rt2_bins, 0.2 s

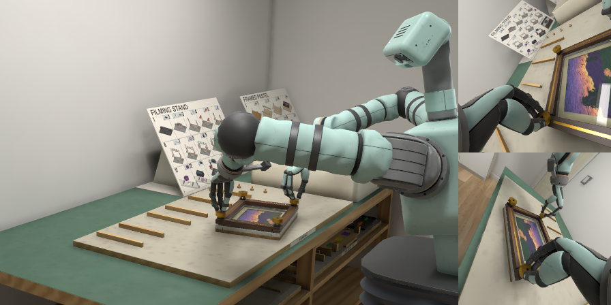R 482 -169 80, -1 -2 -100, 61 80 -2, 9, tips 13 29 105, 20 50 106, 5 50 105. L 585 61 80, -1 1 -100, -89 46 1, 8, tips 13 -29 104, 20 -50 106, 5 -50 105. Base. Camera -227 1447 560, 49 -85 -20, -86 -50 4

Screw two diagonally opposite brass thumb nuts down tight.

0 129 127 128 128 128 207 228 128 128 128 128 128 128 128 128 128 128 128 128 127 127 207 230 128 128 128 128 128 128 128 128 128 128 128 128
